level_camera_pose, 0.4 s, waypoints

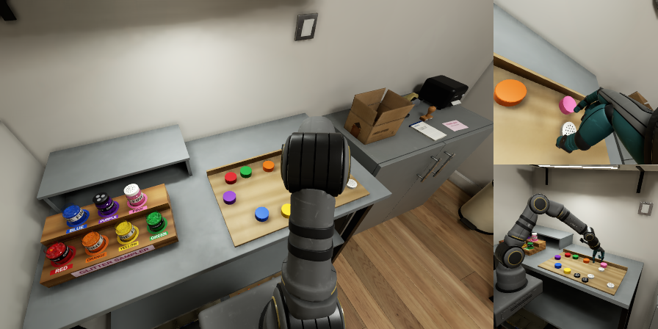R 190 567 597, -1 100 0, 14 0 99, 33, tips 13 8 105, 13 71 105, 5 36 62. Base. Camera 1484, 0 71 70, 100 0 0
R548642399499600500514500599033t500500500i500500500m500500500 B500500500

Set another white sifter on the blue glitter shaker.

R555646402500600500519500598033i500499500m500500499
